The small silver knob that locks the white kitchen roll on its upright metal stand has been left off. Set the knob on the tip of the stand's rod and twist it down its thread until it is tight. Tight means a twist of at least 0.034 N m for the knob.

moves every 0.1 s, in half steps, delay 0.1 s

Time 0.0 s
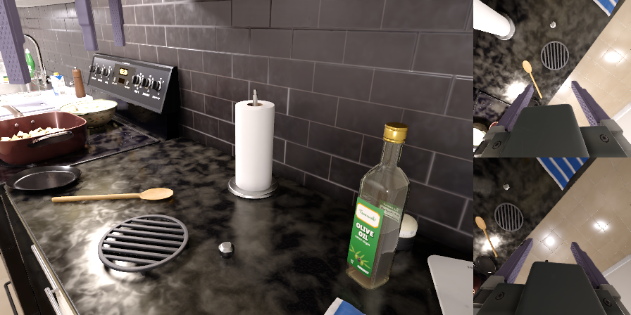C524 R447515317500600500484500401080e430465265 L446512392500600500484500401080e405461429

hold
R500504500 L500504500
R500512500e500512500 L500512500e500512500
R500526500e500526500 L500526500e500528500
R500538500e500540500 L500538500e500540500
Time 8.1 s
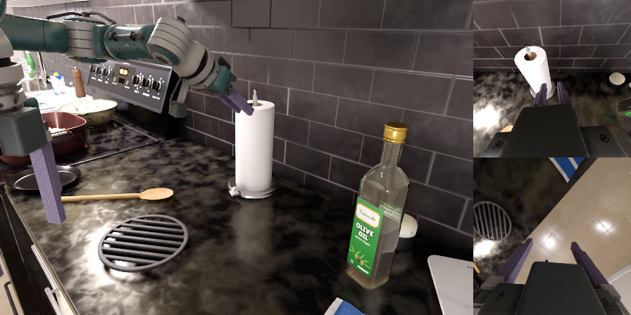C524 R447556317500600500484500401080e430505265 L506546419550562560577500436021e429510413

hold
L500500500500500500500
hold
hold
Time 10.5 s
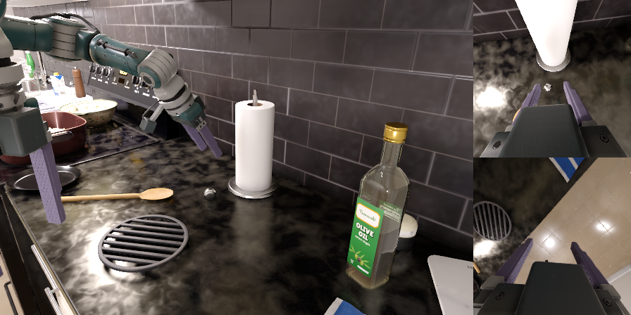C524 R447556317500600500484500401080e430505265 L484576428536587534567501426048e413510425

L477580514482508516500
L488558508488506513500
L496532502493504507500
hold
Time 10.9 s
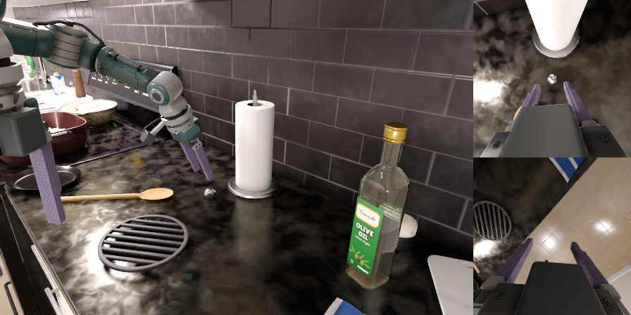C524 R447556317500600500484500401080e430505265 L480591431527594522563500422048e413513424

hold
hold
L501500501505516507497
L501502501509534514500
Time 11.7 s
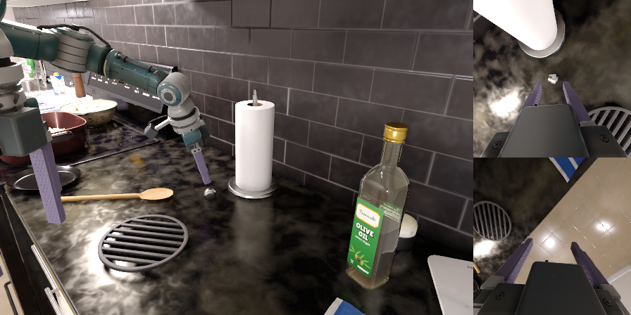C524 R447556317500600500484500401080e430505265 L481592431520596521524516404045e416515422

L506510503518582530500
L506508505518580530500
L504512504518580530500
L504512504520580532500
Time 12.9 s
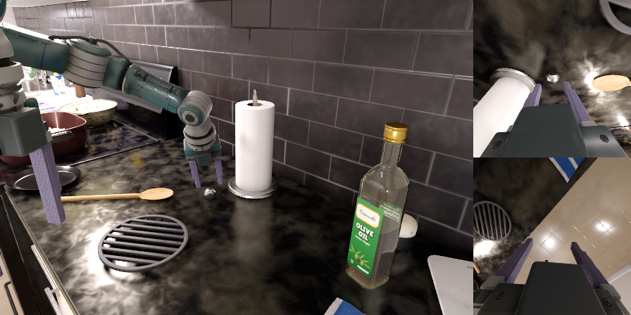C524 R447556317500600500484500401080e430505265 L483599433506592538402512487045e429520409

hold
hold
L500512500500502500500
L500526500
L500536500500502500500
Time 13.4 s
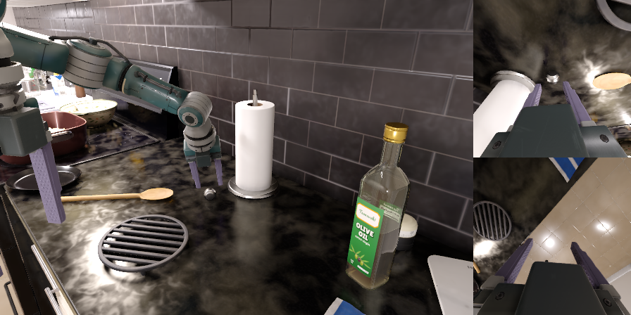C524 R447556317500600500484500401080e430505265 L483600433506592538401510491045e429521408

L501536501
L500528500
L500516500
L499508501
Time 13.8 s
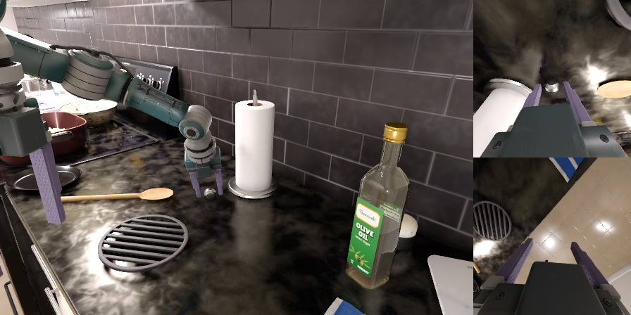C524 R447556317500600500484500401080e430505265 L483607433506592538401510492045e431525403

hold
L501500499
L501498499501502499476
hold
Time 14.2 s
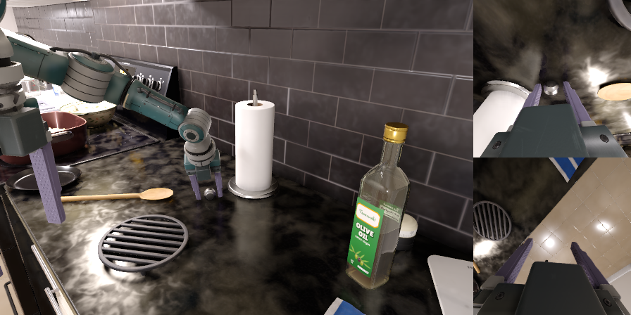C524 R447556317500600500484500401080e430505265 L483608433506592538401510492045e431526403

L499500501500500500500
hold
hold
hold
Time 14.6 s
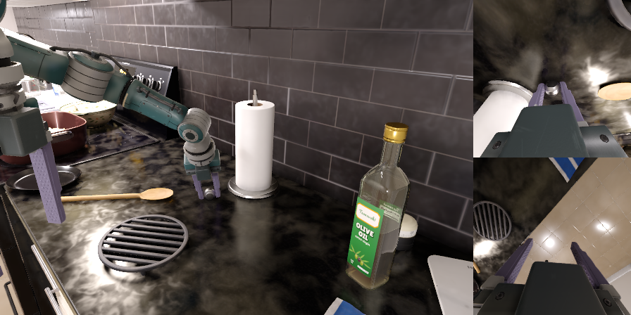C524 R447556317500600500484500401080e430505265 L483608433507592538401510493031e431526403

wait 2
L503478500498492493500
L503454500496484483500e476458556
L501428501494472471500
L499414499491462459500
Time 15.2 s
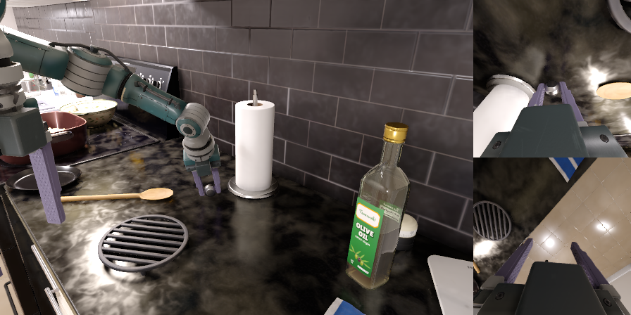C524 R447556317500600500484500401080e430505265 L484603433510592538402516488031e429522409

L501404499489454452500
L503402500489450450500
L506402503489448447500
L507402504489448444500
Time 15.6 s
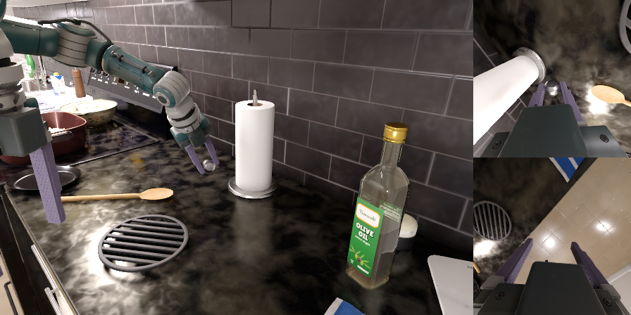C524 R447556317500600500484500401080e430505265 L484584433528588538420543458031e416511422

L510404507489448444500
L512406508488446443500
L515408511489446441500
L518410513490446442500
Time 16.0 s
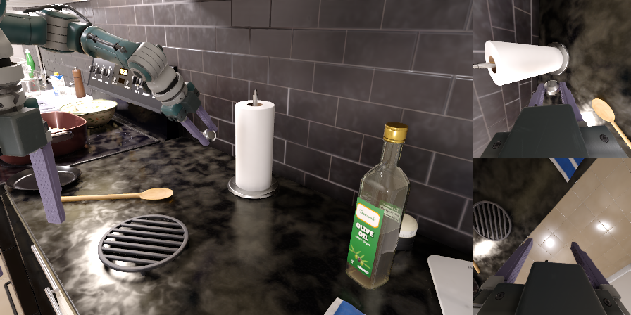C524 R447556317500600500484500401080e430505265 L485565434546577545463563431031e408506428

L525412517489444441500
L532418521488444443500
L541430527489446441500
L550440532489446441500
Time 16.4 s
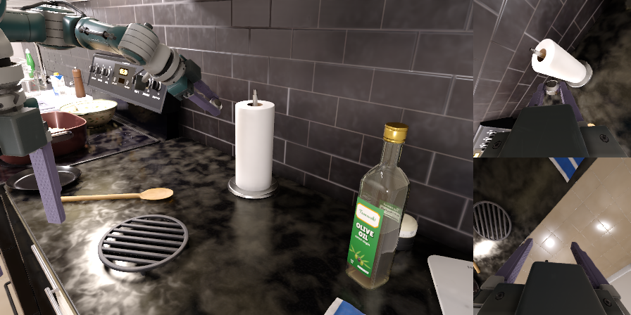C524 R447556317500600500484500401080e430505265 L490547438554560559518561423031e409505427

L557452533489444441500
L560464536489444441500e570518453
L558478534490448442500
L557488533492452447500
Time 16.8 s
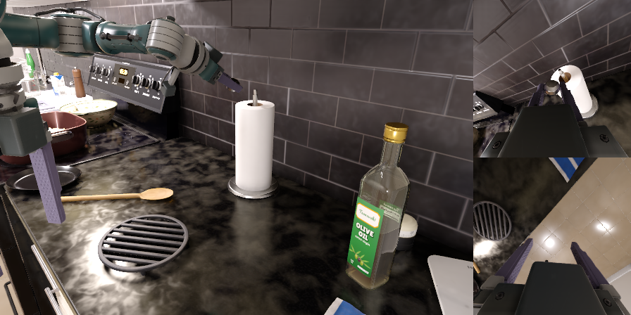C524 R447556317500600500484500401080e430505265 L501537445548544576568536436031e421509420

L551496527491458454500
L541500524494466462500
L528502517496476472500
L513502507
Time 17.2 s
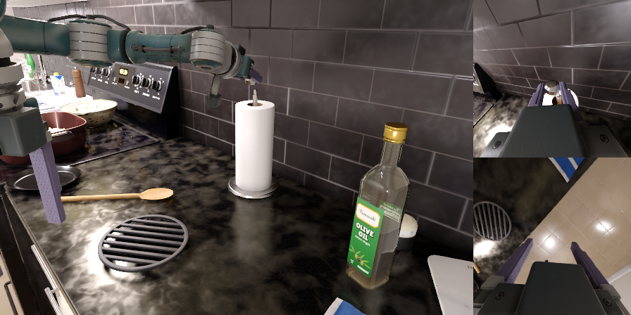C524 R447556317500600500484500401080e430505265 L510535450537535586590509458031e435512405

hold
L500502500500500500500
hold
L500500500
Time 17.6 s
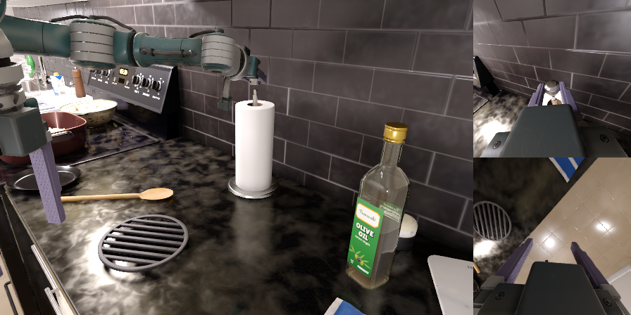C524 R447556317500600500484500401080e430505265 L513535452533533588594500465031e437512401

L501500501
L503504503
L503506503
L501508501
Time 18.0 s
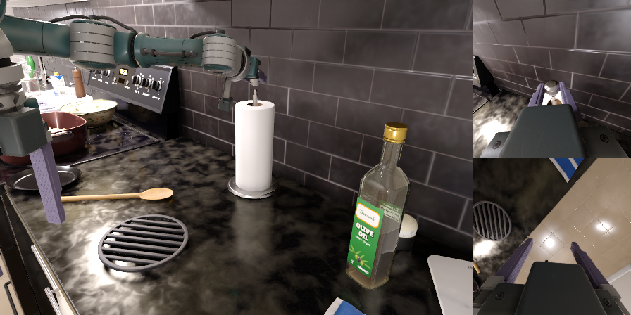C524 R447556317500600500484500401080e430505265 L513536452533533588594500465031e438512400

L500510500
L500512500
L500512500
L500510500
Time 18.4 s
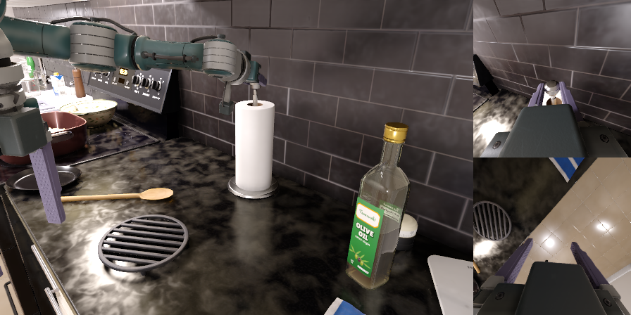C524 R447556317500600500484500401080e430505265 L513538452533533588594500465031e438513400

L500508500
L500508500
L500500500
hold
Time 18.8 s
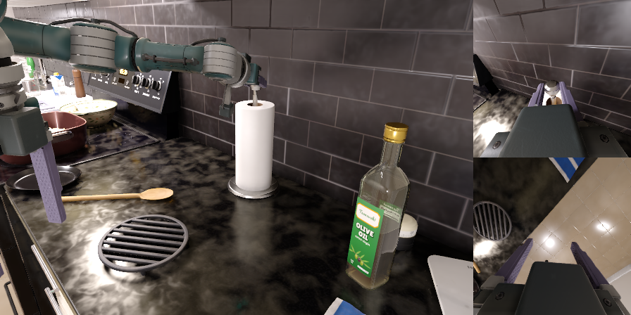C524 R447556317500600500484500401080e430505265 L513538452533533589594500465031e438513399

hold
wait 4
L499498499
hold
L500500497
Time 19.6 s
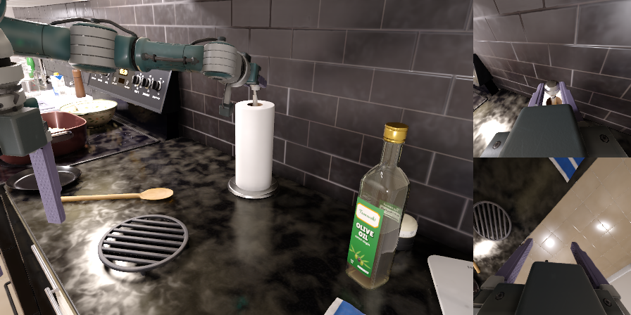C524 R447556317500600500484500401080e430505265 L513538452533533588594500465031e438513399

hold
L500504500
L500506500
L500508500
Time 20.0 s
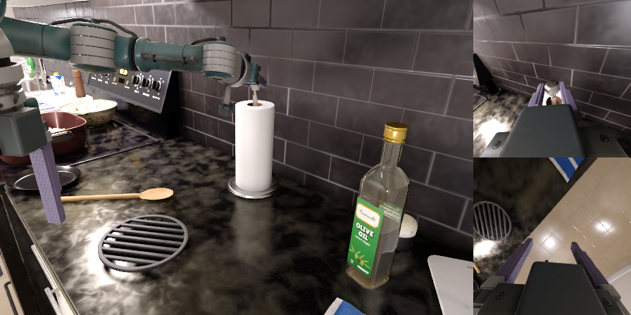C524 R447556317500600500484500401080e430505265 L513538452533533588594500465031e438513399

L500508500
L500508500
L500506500
L500504500
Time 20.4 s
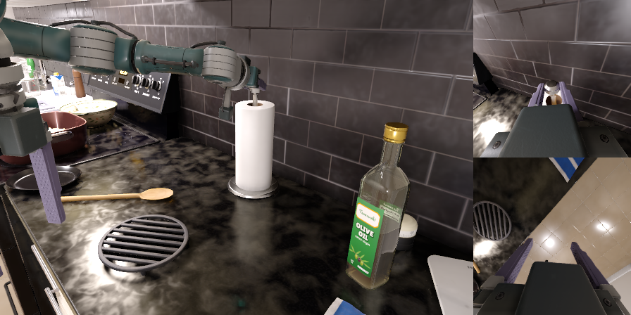C524 R447556317500600500484500401080e430505265 L513540452533533588594500465031e438514399

hold
hold
hold
Le501510496
Le501518493
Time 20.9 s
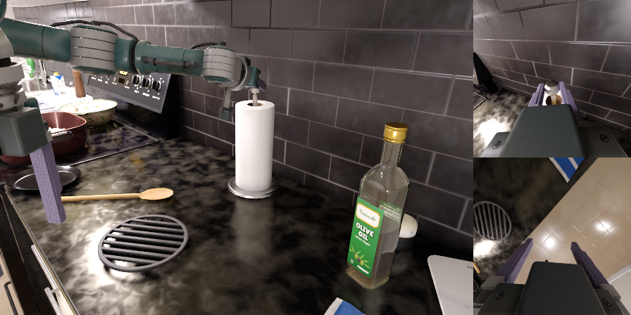C524 R447556317500600500484500401080e430505265 L513540452533533588594500465031e438514399

hold
Le498518493
Le501522487
hold
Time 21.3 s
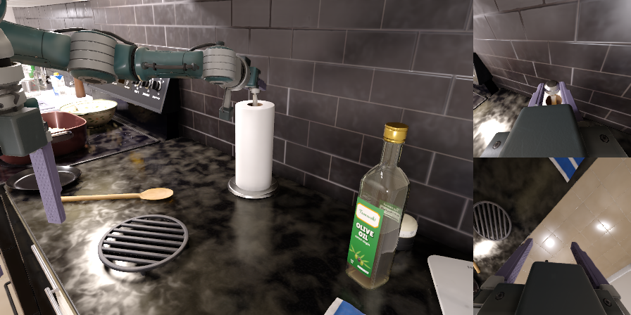C524 R447556317500600500484500401080e430505265 L513540452533533588594500465031e438517398

Le502518486
hold
Le502518483
Le502518480
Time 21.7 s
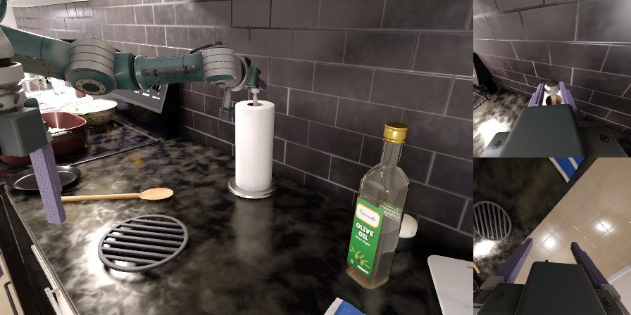C524 R447556317500600500484500401080e430505265 L513540452533533589594500465031e438521395

hold
Le503510481
Le505510477
Le506510476
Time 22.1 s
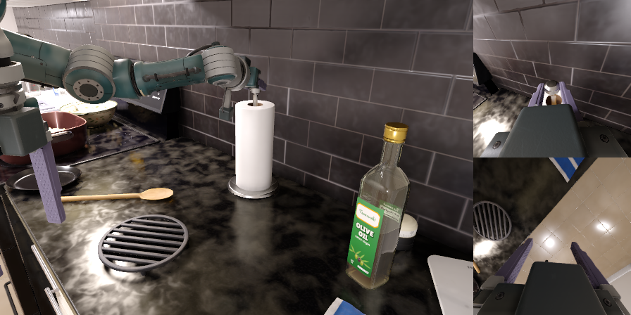C524 R447556317500600500484500401080e430505265 L513540452533533588594500465031e438523392

Le505506480
Le506504478
Le506504478
L500506500499510501500
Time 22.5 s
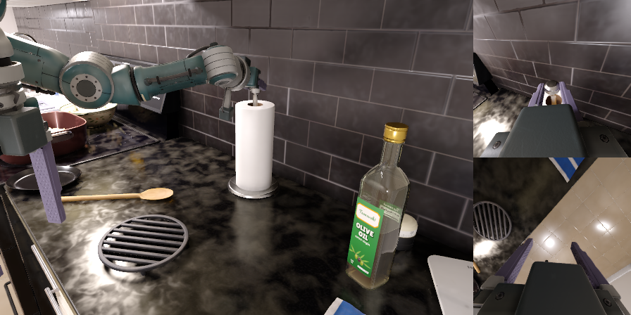C524 R447556317500600500484500401080e430505265 L513540452533533589594500465031e439525387

L501506499499524501500
L501508499499542501500
L501508499499556501500
L501508499499566501500
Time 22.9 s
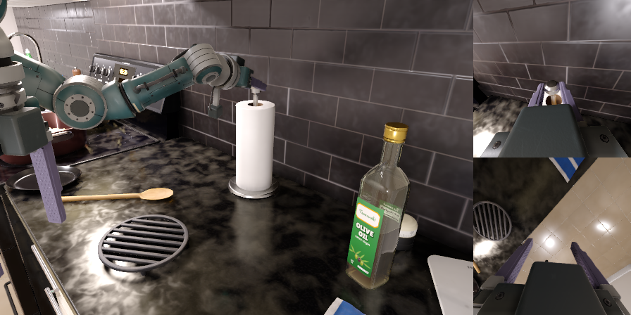C524 R447556317500600500484500401080e430505265 L514540452546533582587500451031e434534387

L501508499499570501500
L501506496500568503500
L500506494500564503500e441490579
L500506494500560503500
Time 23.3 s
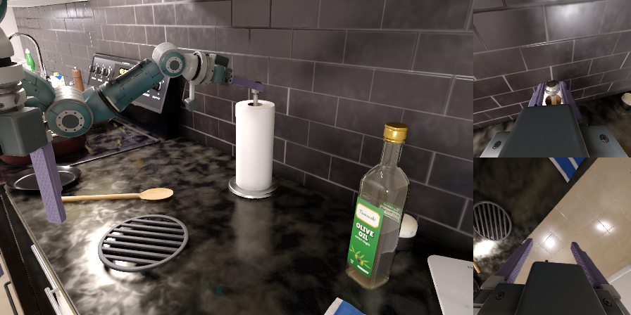C524 R447556317500600500484500401080e430505265 L514540452582533547549500413031e419542401

L500506494500556503500
L500506494500556503500e487450553
L498506496500554503500
L498504496500546503500
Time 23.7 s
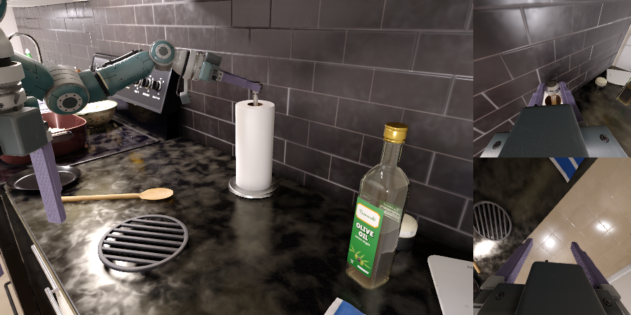C524 R447556317500600500484500401080e430505265 L514540451593533515516500401031e412535414

L497504497501536501512
L497502497500520500500
L499502499
hold
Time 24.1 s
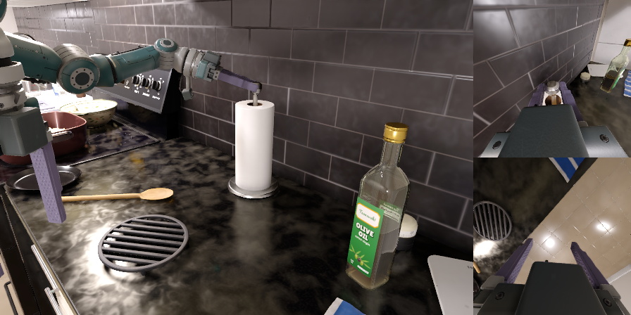C524 R447556317500600500484500401080e430505265 L514540451594533491490500400031e418524417

hold
hold
L500500500500498500500
L500502503501484501500
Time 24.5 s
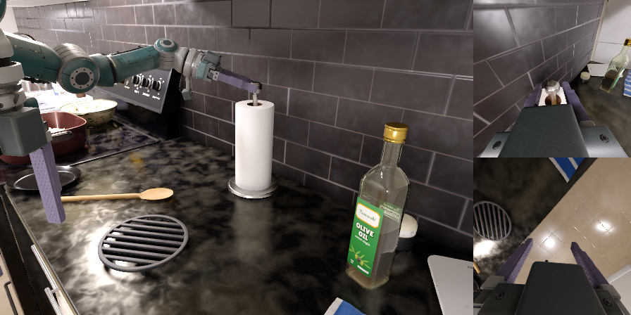C524 R447556317500600500484500401080e430505265 L514540450594533491490500400043e418524417

L501502501501470501500
L501502499500458500500e465554487
L501498501499450499500
L501496501499444499500e497542470
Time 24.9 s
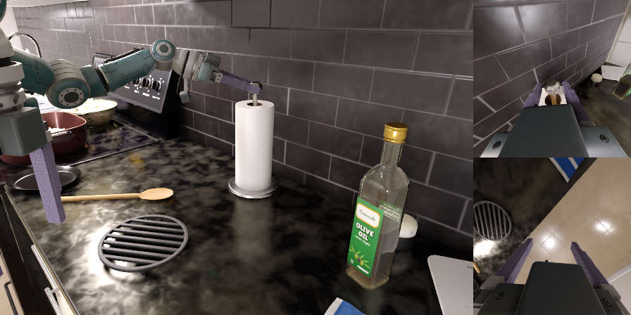C524 R447556317500600500484500401080e430505265 L514541451593534513513501401043e412532416

L502496504500442497500e515534463
L500496506500440497500e532524453
L499498507500434500500e554514438
L498498509500426500500
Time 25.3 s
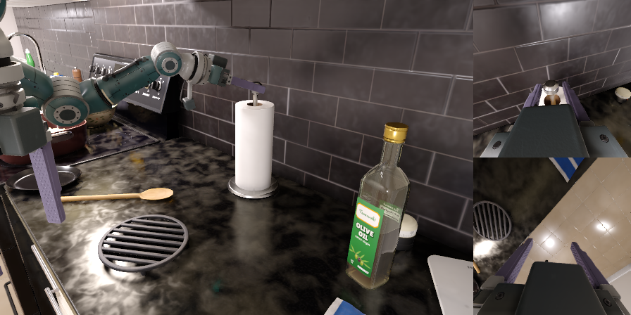C524 R447555317500600500484500401080e430505265 L514541451581534548551500414043e415539409

L496498507501424499500
L496496504501428499500
L496496504503442500500
L496496504501456501480
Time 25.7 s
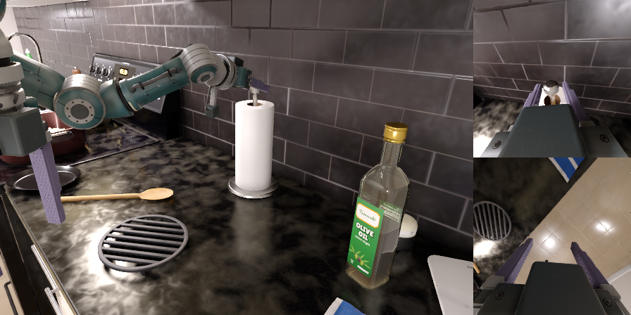C524 R447556317500600500484500401080e430505265 L514540452547534581587499450043e431535393

L494498503501474501500
hold
L497502500500498500500
hold
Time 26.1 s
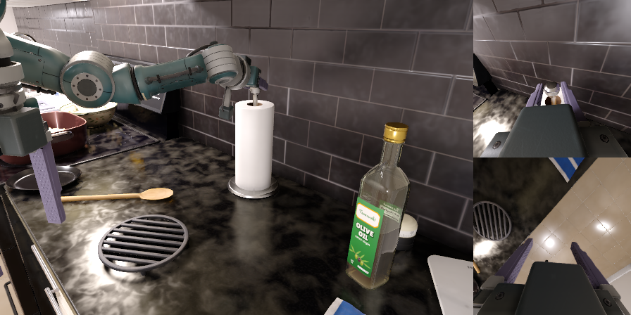C524 R447556317500600500484500401080e430505265 L513540453534533588593500464032e439524388

hold
hold
L503502500500512500500
L503502500499526499490
L503504500497544500500
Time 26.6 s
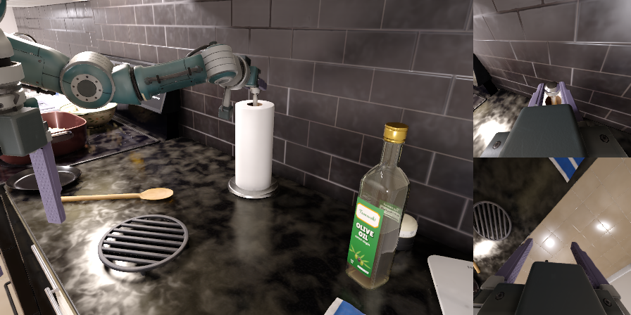C524 R447556317500600500484500401080e430505265 L514540452536533587592500462031e438526388

L503504500500558500500e425566556
L501506499500568500500
L503506497500576500500
L501506496500570503500e432502574
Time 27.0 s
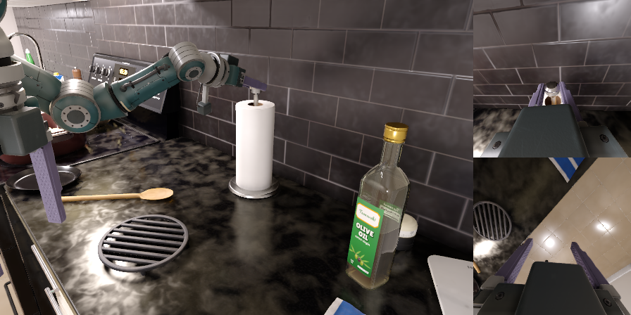C524 R447555317500600500484500401080e430505265 L514540452562533571576500435031e424539399

L501506496500564503500e453486557
L500506494500560503500e470474548
L498506496500558503500e489464539
L500506497499556501500
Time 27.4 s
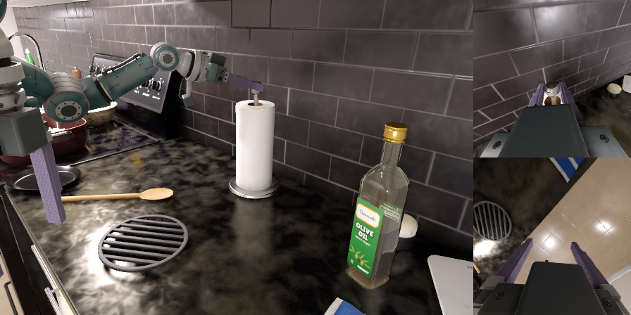C524 R447556317500600500484500401080e430505265 L515540451590533528530500405031e413537412

L499504499500550500500
L499504499500540500513
L499504499501524501500
hold
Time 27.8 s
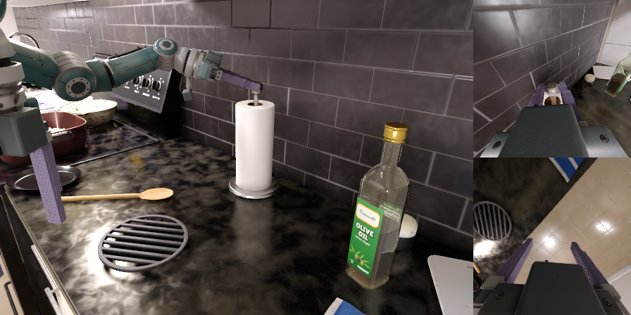C524 R447556317500600500484500401080e430505265 L515540450594533495495500400031e417526417

L499502501
hold
hold
hold
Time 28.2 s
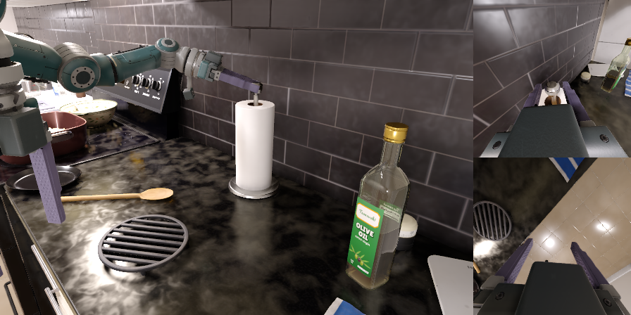C524 R447556317500600500484500401080e430505265 L515540450594533491491500400044e419524417

L500502503499486501500
L500502503499472501500e470550491
L500504500500458500500
L500500503501448499500
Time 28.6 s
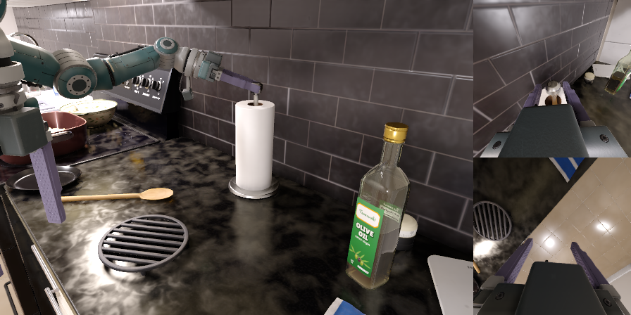C524 R447556317500600500484500401080e430505265 L515541451594535500500500400044e416528417

L499498501500442497500
L499496504500440497500e516538455
L499496507499436499500e535524450
L498496509499430499500e555510437
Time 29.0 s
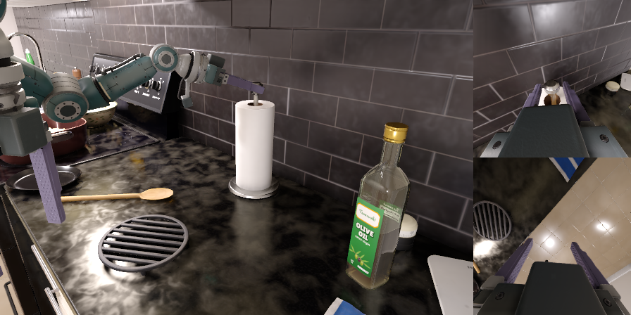C524 R447556317500600500484500401080e430505265 L515541451587534535538500407044e414538410

L495498509501426499500e576496420
L495498506501424499500e585474416
L496498504500428500500
L496496502501442501500
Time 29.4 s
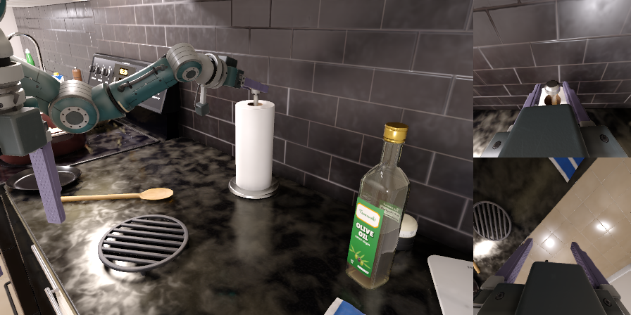C524 R447556317500600500484500401080e430505265 L514541452559534573578500437044e427538396

L496494502503458500479
L494496503503478500500
L496500502500492500500
L497504500
